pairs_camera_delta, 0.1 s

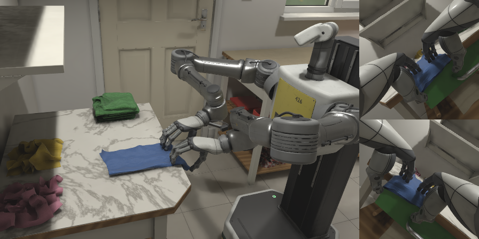R -20 110 1169, -50 86 14, -68 -29 -67, 67, tips 12 9 134, 25 93 135, 6 92 135, -11 93 132. L 12 150 1101, -59 73 36, 81 48 34, 67, tips 12 -9 134, 25 -92 136, 7 -93 135, -12 -93 131. Base. Camera 1457, 5 -87 -49

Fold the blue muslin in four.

R: position x=-4 y=+1 z=-1 grip=+1 thumb thumb_x=+0 thumb_y=+0 thumb_z=+0 index index_x=+0 index_y=+0 index_z=+0 middle middle_x=+0 middle_y=+0 middle_z=+0 ring ring_x=+0 ring_y=+0 ring_z=+0 | L: position x=-5 y=+0 z=-1 rotation rx=+0.0 ry=+0.0 rz=+0.1 grip=+1 thumb thumb_x=+0 thumb_y=+0 thumb_z=+0 index index_x=+0 index_y=+0 index_z=+0 middle middle_x=+0 middle_y=+0 middle_z=+0 ring ring_x=+0 ring_y=+0 ring_z=+0 | base forward=+0 left=+0 turn_left=+0.0
